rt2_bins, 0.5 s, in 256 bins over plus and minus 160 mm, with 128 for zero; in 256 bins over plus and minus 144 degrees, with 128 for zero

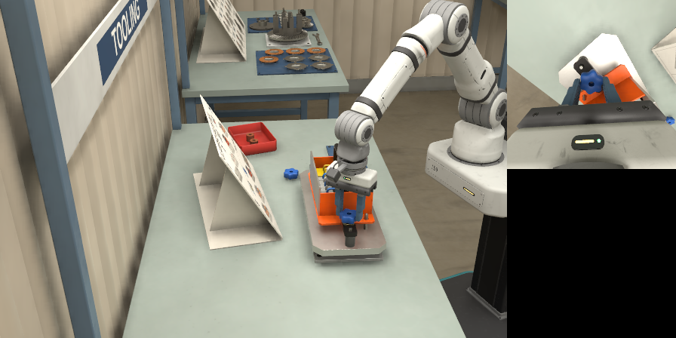R 624 205 121, 0 -1 -100, 58 -82 0, 41. Camera 1286 1265 905, -32 -82 -47, -92 38 -3

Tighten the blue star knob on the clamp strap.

0 128 128 128 128 128 139 126
